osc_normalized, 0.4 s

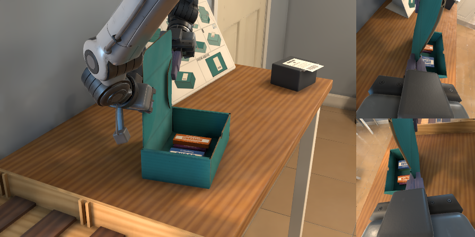R 450 -118 1029, 1 82 -57, 100 -2 -1, 4. L 467 91 1028, -12 -81 -57, -99 13 2, 7. Base. Camera 220 1016 1457, 17 -89 -43, -98 -18 0

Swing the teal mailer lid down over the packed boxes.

[-0.126, 0.007, -0.017, -0.029, -0.290, 0.004, 1.00, -0.122, 0.010, -0.017, -0.023, -0.303, -0.008, 1.00, 0.000, 0.000, 0.000]
